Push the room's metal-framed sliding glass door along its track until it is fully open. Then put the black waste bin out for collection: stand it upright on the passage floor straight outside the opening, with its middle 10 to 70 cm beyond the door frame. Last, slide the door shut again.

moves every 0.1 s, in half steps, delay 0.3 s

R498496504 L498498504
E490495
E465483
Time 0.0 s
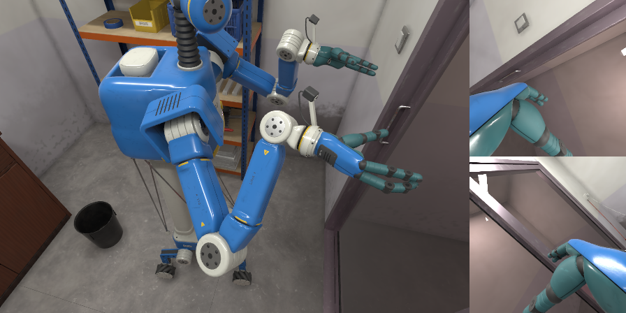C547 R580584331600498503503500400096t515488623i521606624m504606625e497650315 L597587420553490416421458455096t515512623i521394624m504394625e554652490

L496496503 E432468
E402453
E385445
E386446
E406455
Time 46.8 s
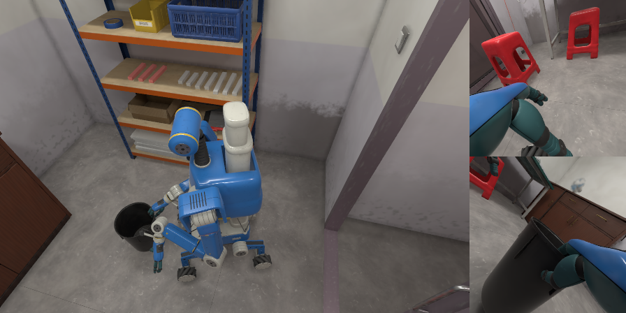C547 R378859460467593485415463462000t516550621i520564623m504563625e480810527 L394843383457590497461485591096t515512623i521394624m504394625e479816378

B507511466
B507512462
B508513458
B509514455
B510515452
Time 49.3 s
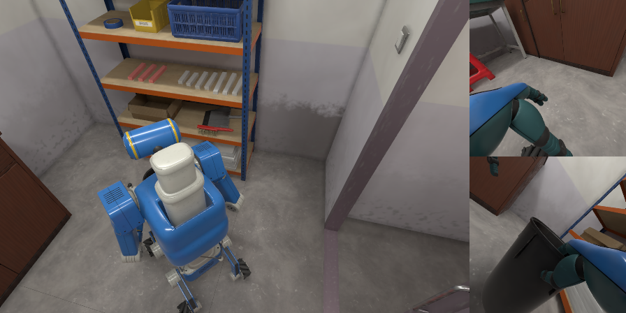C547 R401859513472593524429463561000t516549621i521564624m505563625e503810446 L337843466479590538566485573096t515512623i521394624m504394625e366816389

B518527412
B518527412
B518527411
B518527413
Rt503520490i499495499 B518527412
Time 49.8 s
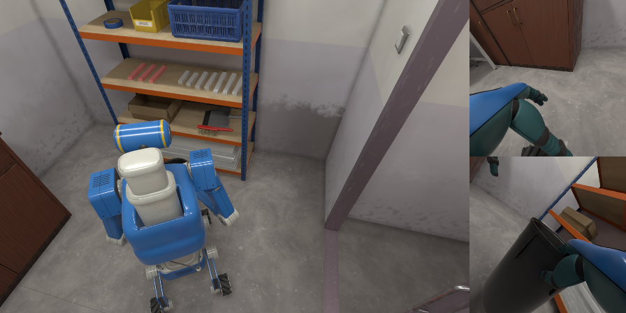C547 R417859520481593532453463580000t516549621i521564624m504563625e492810424 L342843496492590542587485548096t515512623i521394624m504394625e343816414

B518527413
B518527413
B518527414
B518526415
B517526416
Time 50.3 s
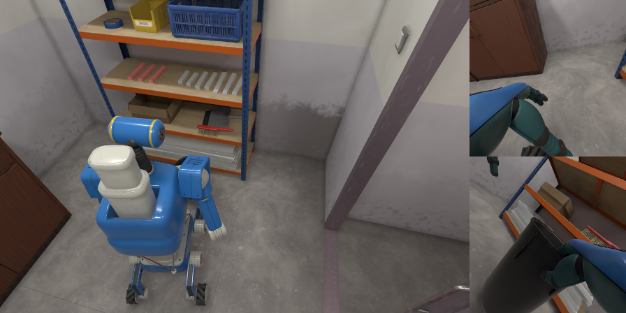C547 R432859522492593536479463591000t516550622i521564624m504563625e477810409 L354843521505590543597485520096t515512623i521394624m504394625e332816439

B517526416
B517525419
B517524420
B516524421
B515524423
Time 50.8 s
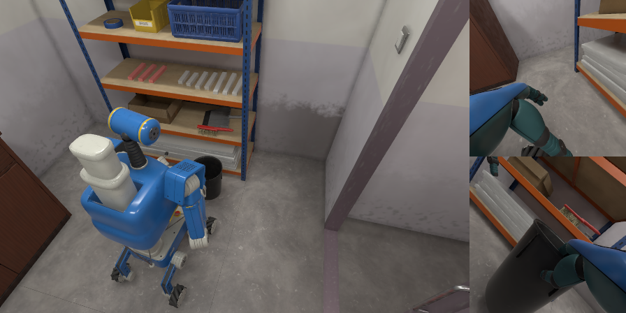C547 R449859519503593537509463593000t517550622i520564624m504563625e456810397 L374843543519590539598485488096t515512623i521394624m504394625e328816472

B515523426
B515523427
B514522430
Rt501520489i501494498m500488494 B514521432
B513520434
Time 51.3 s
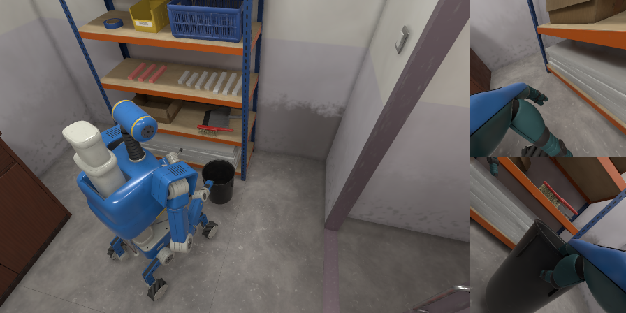C547 R463859511514593534536463586000t517550622i520564624m504562625e434810393 L399843556529590532590485460096t515512623i521394624m504394625e333816502

B513519437
B512519440
R500494500504500497500 B511518443
B510517445
B510516448
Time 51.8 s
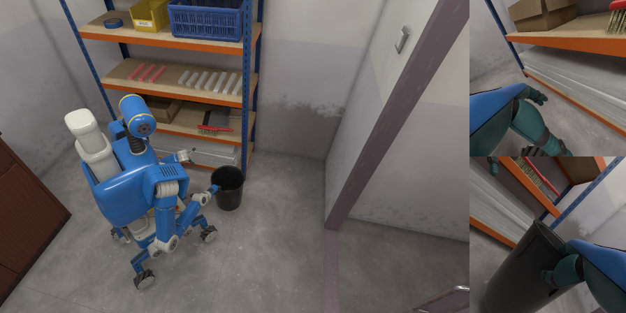C547 R473859502522593529556463574000t517550622i521565624m504562624e415810395 L422843562536590523577485438096t515512623i521394624m504394625e345816526

B510516451
B509515454
B508513458
B508512461
B507511465
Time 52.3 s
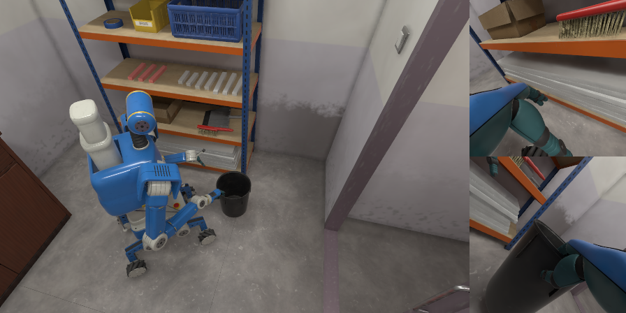C547 R479859492528593525570463561000t517550622i521565624m504562624e400810399 L441843561540590515563485424096t515512623i521394624m504394625e358816542

B506510468
B505509471
B505508475
B504507479
B503506483
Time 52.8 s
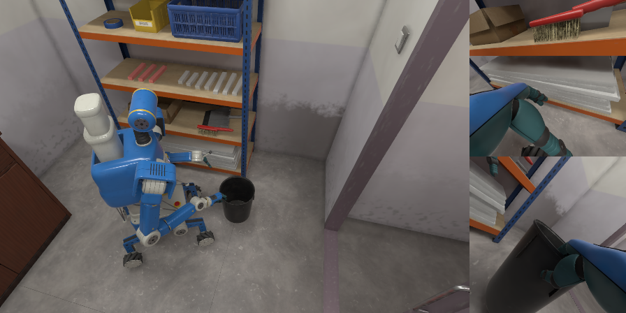C547 R482859485531593521578463550000t517550622i521565624m504562624e390810405 L454843559542590509551485416096t515512623i521394624m504394625e369816552

B502504487
B502503490
B501502494
hold
hold
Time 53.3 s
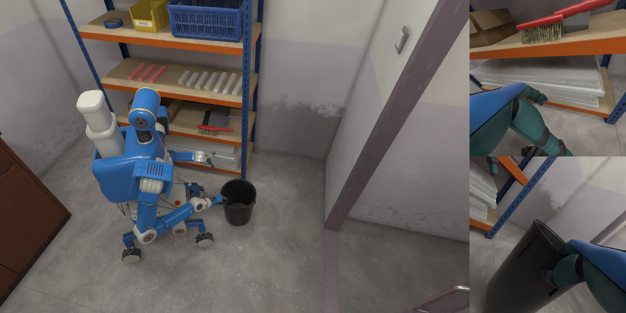C547 R483859481533593518582463544000t517550622i521565624m504562625e385810408 L461843557543590506545485412096t515512623i521394624m504394625e376816556

hold
hold
B504499498
B510498496
B518496493
